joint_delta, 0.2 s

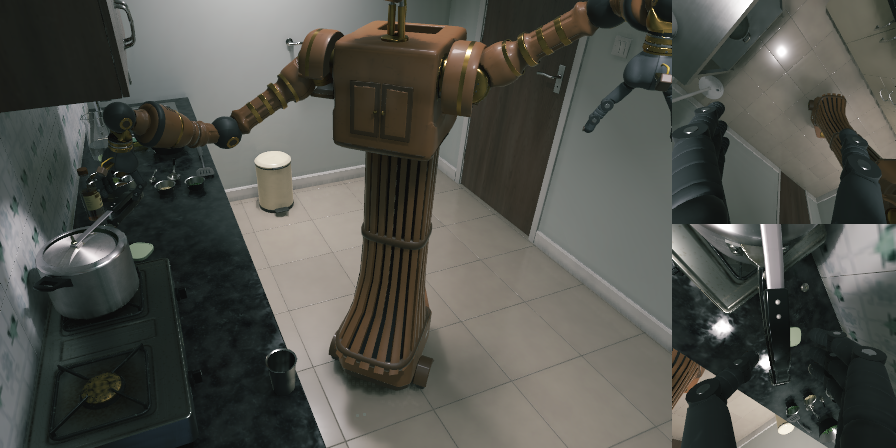R joints 48 36 68 12 -113 53, 613 -596 324, 3 -25 -97, 27 -93 25, 58, tips 0 -39 145, 23 37 146, 0 37 147, -23 37 146. L joints 1 126 79 -54 98 -99, 426 602 626, 0 0 -100, 0 -100 0, 126, tips 0 76 145, 23 -74 147, 0 -74 147, -23 -74 147. Torso joints 870. Camera 1448 437 983, -76 -34 -55, -41 91 -1

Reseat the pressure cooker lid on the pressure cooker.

R590465352461520468501t500500500i500500500m500500500r500500500 L500500500500501500500
